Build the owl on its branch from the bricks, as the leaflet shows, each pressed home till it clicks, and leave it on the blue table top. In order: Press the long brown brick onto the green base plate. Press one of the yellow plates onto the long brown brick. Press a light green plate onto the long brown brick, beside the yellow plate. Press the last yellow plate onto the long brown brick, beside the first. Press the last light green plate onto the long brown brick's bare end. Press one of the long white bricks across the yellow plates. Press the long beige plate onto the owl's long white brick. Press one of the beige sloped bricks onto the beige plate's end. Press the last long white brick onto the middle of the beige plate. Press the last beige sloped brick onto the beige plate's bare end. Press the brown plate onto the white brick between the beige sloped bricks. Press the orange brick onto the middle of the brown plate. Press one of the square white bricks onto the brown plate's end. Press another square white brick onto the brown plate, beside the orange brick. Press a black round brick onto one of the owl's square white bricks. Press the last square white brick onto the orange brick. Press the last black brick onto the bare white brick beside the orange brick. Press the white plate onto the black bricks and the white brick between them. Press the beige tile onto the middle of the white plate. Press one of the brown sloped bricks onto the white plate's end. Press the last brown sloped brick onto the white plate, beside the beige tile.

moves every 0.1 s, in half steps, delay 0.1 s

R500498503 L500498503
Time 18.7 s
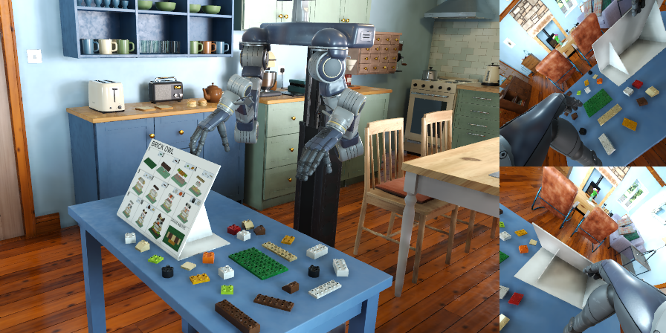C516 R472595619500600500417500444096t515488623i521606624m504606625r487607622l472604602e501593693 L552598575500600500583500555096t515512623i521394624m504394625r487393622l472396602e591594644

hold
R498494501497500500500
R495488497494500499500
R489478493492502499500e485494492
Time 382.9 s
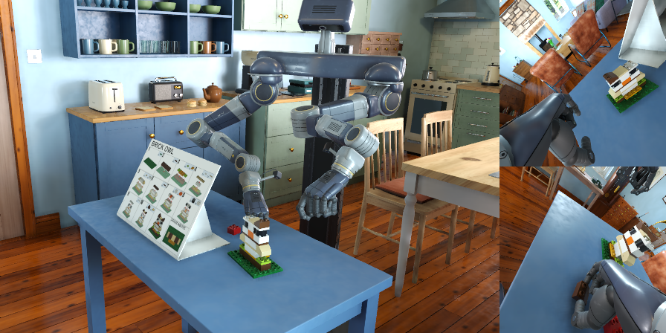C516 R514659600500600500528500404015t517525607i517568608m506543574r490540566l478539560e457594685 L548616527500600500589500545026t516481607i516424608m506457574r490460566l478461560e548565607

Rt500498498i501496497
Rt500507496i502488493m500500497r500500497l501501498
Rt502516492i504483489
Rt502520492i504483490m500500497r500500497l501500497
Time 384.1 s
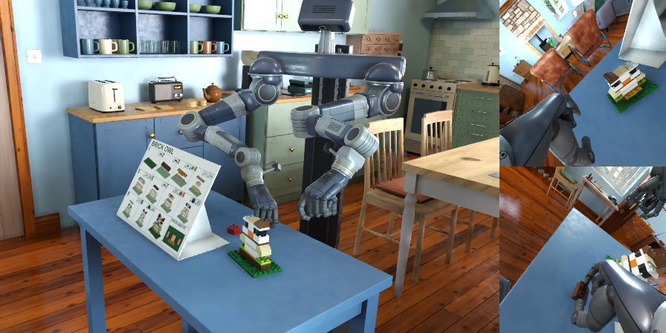C516 R519651594499600501552501415015t518525607i518566609m506543565r490541558l478541553e451585671 L548616527500600500589500545026t516481607i516424608m506457574r490460566l478461560e548565607

R527470464499462498500
R524468464499462498500m500501499r500501499l500501499
R520466463500464500500
R515466463500464500500
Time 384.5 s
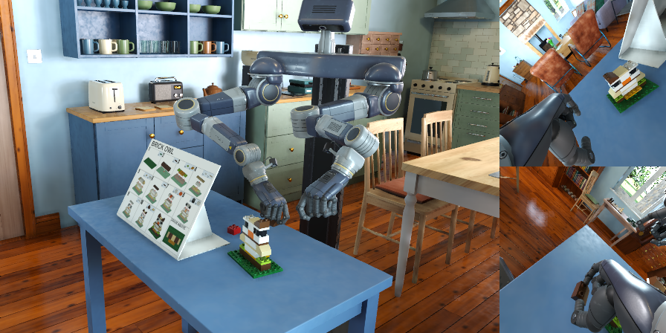C516 R524644586499600500574501433016t518525607i518566609m506545563r490542557l478541551e448570652 L548616527500600500589500545026t516481607i516424608m506457574r490460566l478461560e548565608

R511466463500462500500
R508466462499462498500
R505466464499462498500
R498466463502462499500
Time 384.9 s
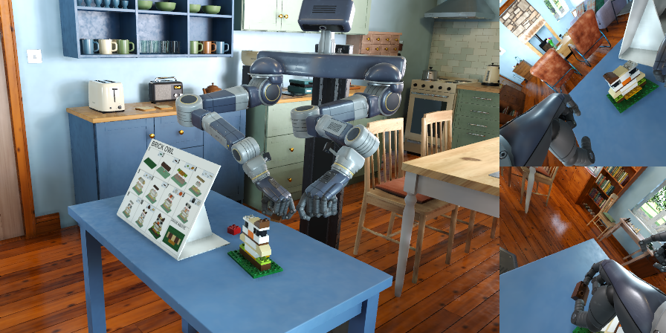C516 R526637577499600500590501457016t518525607i518566609m506545563r490542557l478542551e451565642 L548616527500600500589500545026t516481607i516424608m506457574r490460566l478461560e548565608

R491466464502462499500
R485466465500462500500e524496462
R481468467498462501500e526492458
R477470467500462500500e526492463
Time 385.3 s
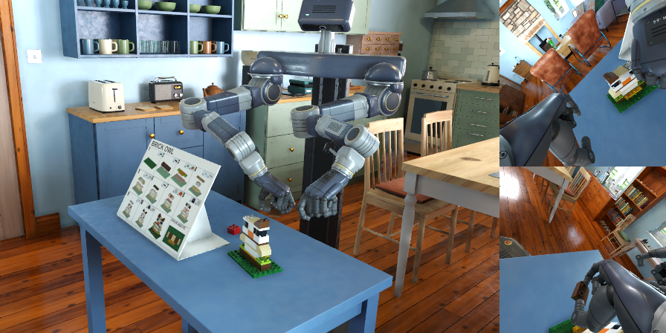C516 R523630569499600500599501484016t518525607i518566609m506545563r490542557l478542551e456566635 L548616527500600500589500545026t516481607i516424608m506457574r490460566l478461560e548565608

R472472469500462500500e529488459
R466474472500462500500
R464476476501462502500
R461480479501464502500
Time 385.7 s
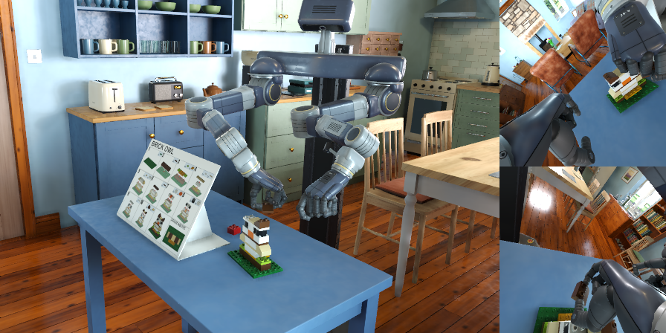C516 R516624562500600500599500513016t518525607i518566609m506545563r490542557l478542551e462564626 L548616527500600500589500545026t516481607i516424608m506457574r490460566l478461560e548565608

R459484480500464500500
R463488483500466500500
R468494489499472503500
R477500494499480503500
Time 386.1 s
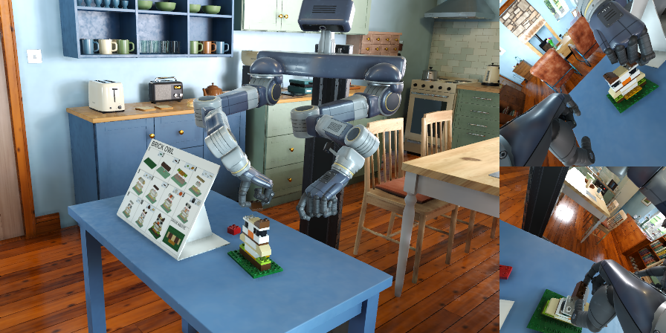C516 R508621558500600500592500539016t518525607i518566609m506545563r490542557l478542551e469561619 L548616527500600500589500545026t516481607i516424608m506457574r490460566l478461560e548565608

R486504498500486500500
R494504501500492500500
R496504502501496502500
hold
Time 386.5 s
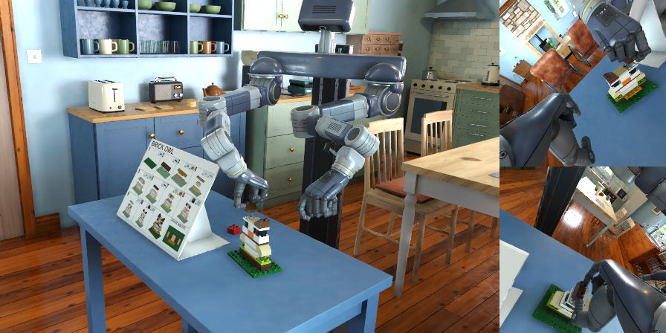C516 R504622557500600500588500547016t518525607i518566609m506545563r490542557l478542551e473561616 L548616527500600500589500545026t516481607i516424608m506457574r490460566l478461560e548565608

hold
hold
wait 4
R504510498498496501500
R505518496496492502500
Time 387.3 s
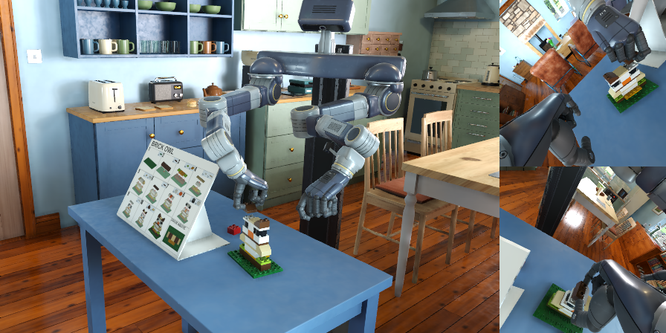C516 R504622557500600500588500547016t518525607i518566609m506545563r490542557l478542551e473561615 L548616527500600500589500545026t516481607i516424608m506457574r490460566l478461560e548565608

R504516498
R504510498
R503506501
R501504502
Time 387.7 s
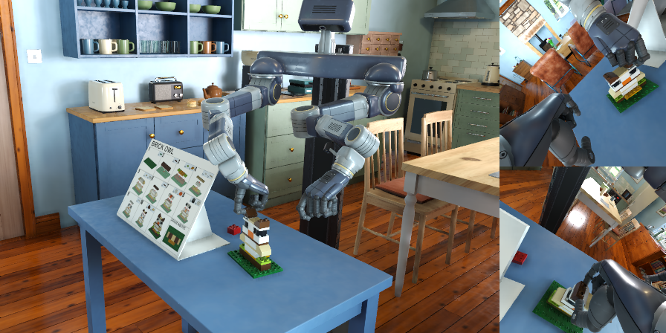C516 R505626556499600499586502550016t518525607i518566609m506545563r490542557l478542551e476563614 L548616527500600500589500545026t516481607i516424608m506457574r490460566l478461560e548565608

R501502502
hold
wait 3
R502504504
R502510504
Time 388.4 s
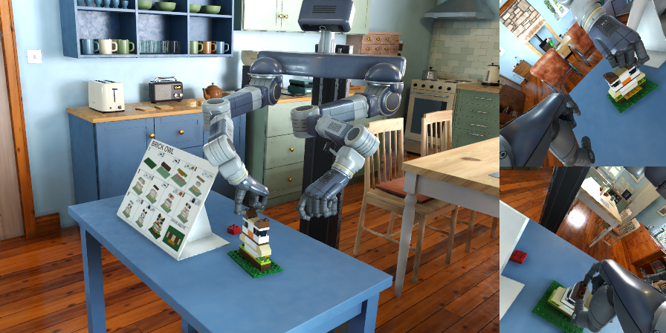C516 R505626556499600499586502550016t518525607i518567609m506545563r490542557l478542551e476563614 L548616527500600500589500545026t516481607i516424608m506457574r490460566l478461560e548565608

R501516502e511504495
R501522502e513506494
R502520504e509510496
R502524504e509512496
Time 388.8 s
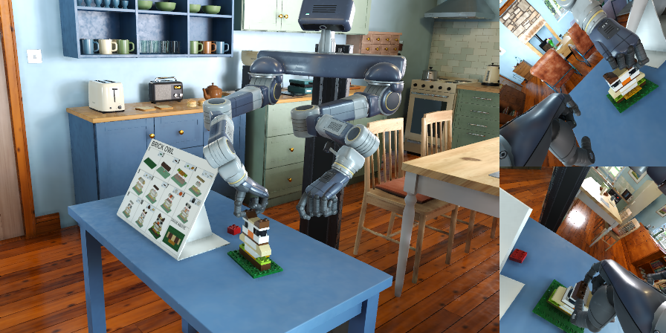C516 R505628556499600498586501550016t518525607i518567608m506545563r490542557l478542551e477563613 L548616527500600500589500545026t516481607i516424608m506457574r490460566l478461560e548565608

hold
R501518502
R502506504
R502494504
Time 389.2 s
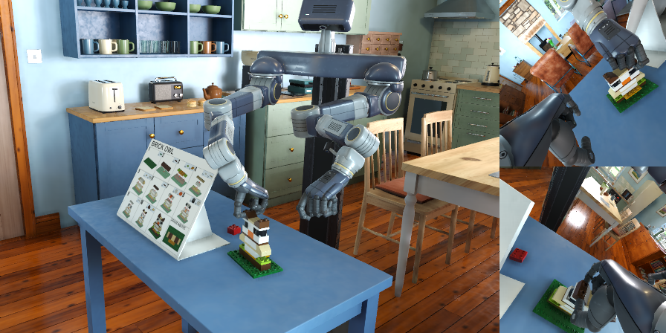C516 R505628556499600499586502550016t518525606i518567608m506545563r490542557l478542551e477563613 L548616527500600500589500545026t516481607i516424608m506457574r490460566l478461560e548565607

R502494504
hold
hold
hold
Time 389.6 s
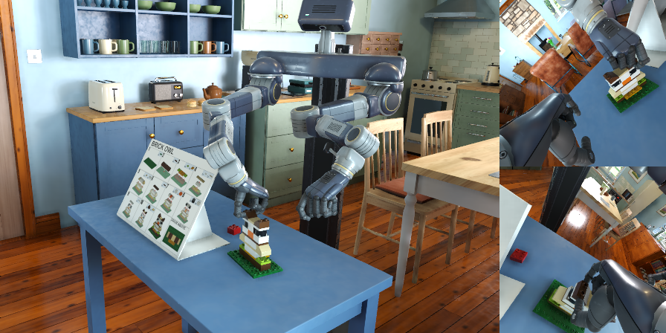C516 R505628556499600499586502550016t518525607i518567609m506545563r490542557l478542551e476563614 L548616527500600500589500545026t516481607i516424608m506457574r490460566l478461560e548565608

hold
hold
Rt501516494i503482491
Rt500506498i501493497
Rt500499500i499501500
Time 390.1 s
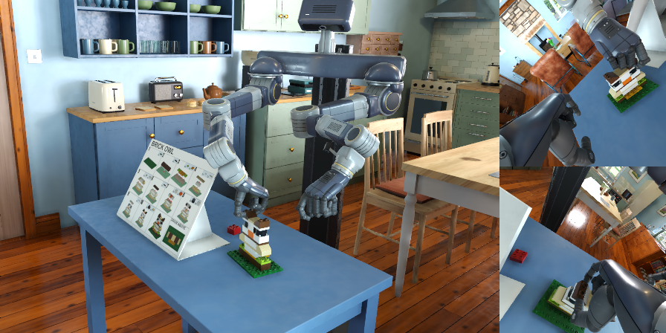C516 R505628556499600499586502550016t519525607i519566609m506545563r490542557l478542551e476563614 L548616527500600500589500545026t516481607i516424608m506457574r490460566l478461560e548565608

Rt500498500i499502500
R503498501t500496500i500503500
R503496501t500495500i500504500
R502478504t498489503i498512500m500499505r500499502l500499501
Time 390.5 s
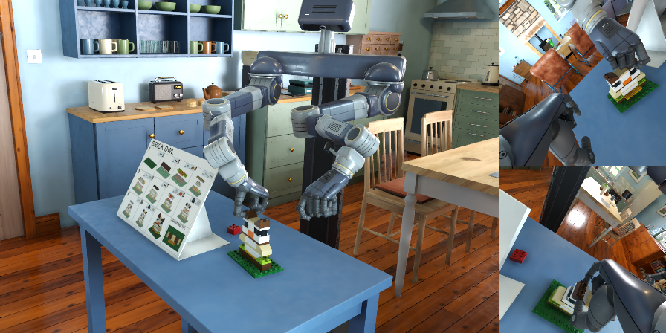C516 R505627556499600499586501550021t518522607i518570609m506545563r490542557l478542551e477563614 L548616527500600500589500545026t516481607i516424608m506457574r490460566l478461560e548565608

R502458508t497488509i498514507m500498507r500498506l501498505
R505444533t497492507i498510507m500498508r500500505l500499504e460476524
R508440561m500500506r500500503l500499502e436470547
R507442581t498499501i499501501m500501504r500500502l500500502
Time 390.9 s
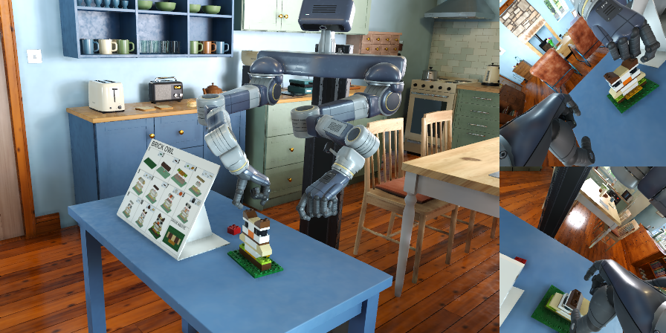C516 R505618560499600499586502550039t515510615i516584616m506543571r490541562l478540555e472559616 L548616527500600500589500545026t516481607i516424608m506457574r490460566l478461560e548565608

R507446588t500499500
R510454580t501500500m500500501r500500502e452484552
R509464569t501500500r500500502l500500502e464484544
R507478550m500500501
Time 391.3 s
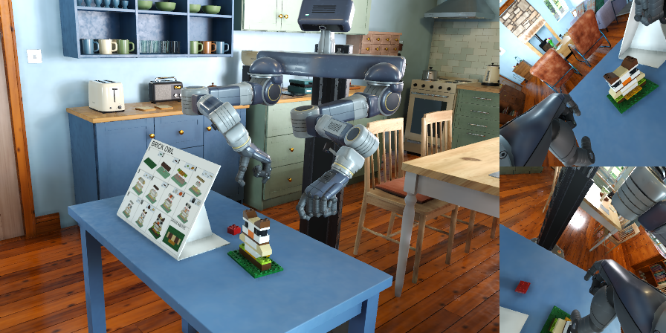C516 R507607577498600498586502550040t515509615i515584616m506544574r490541564l478540557e458554630 L548616527500600500589500545026t516481607i516424608m506457574r490460566l478461560e548565608

R507488532r500500502
R505496515l501500501
Rl501499501
R501500502500498500500
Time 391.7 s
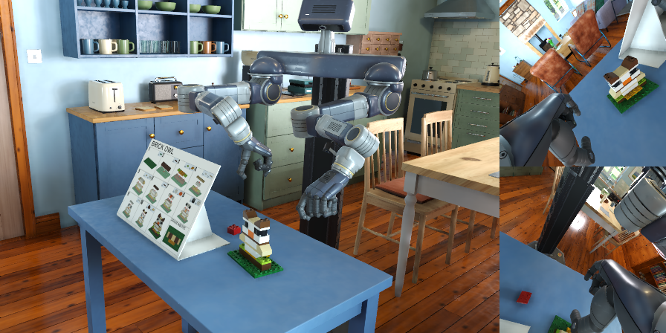C516 R507605583499600499586502550040t515509616i515584616m506544574r491541566l479540559e454553635 L548616527500600500589500545026t516481607i516424608m506457574r490460566l478461560e548565608

hold
R504498503
hold
hold
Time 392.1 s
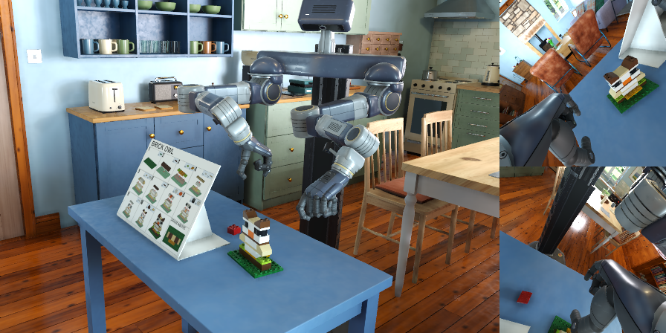C516 R507605583499600499586502551040t515509616i515584616m506544574r491541566l479539560e454554635 L548616527500600500589500545026t516481607i516424608m506457574r490460566l478461560e548565608

hold
hold
hold
hold
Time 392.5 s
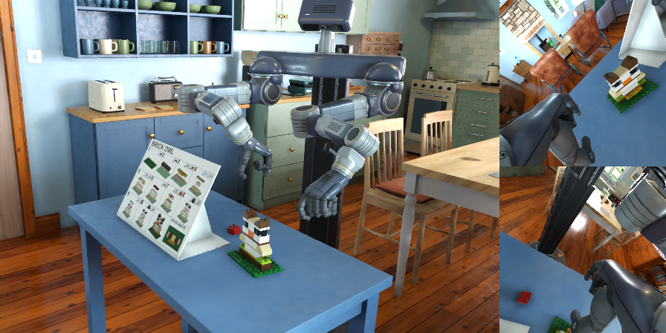C516 R507605583499600499586502551040t515509616i515584616m506544574r491541566l479539560e454554635 L548616527500600500589500545026t516481607i516424608m506457574r490460566l478461560e548565608

hold
hold
hold
hold
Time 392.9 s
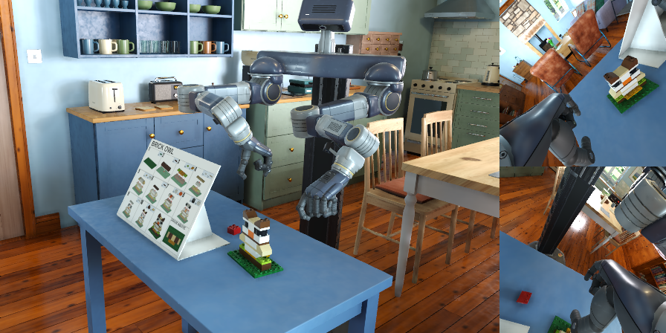C516 R507605583499600499586502551040t515509616i515584616m506544574r491541566l479539560e454554635 L548616527500600500589500545026t516481607i516424608m506457574r490460566l478461560e548565608

done
